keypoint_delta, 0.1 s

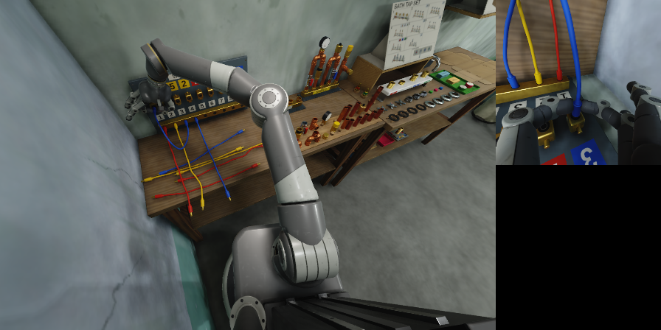R -419 516 632, -48 87 10, -82 -41 -39, 8, tips 0 -19 157, 30 95 177, 0 13 159, -30 94 177. Base. Camera 691, 0 83 56, 100 0 0

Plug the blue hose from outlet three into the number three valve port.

R497500511493497497506504503t500512495i500500500m500481489r500499500 B500500500
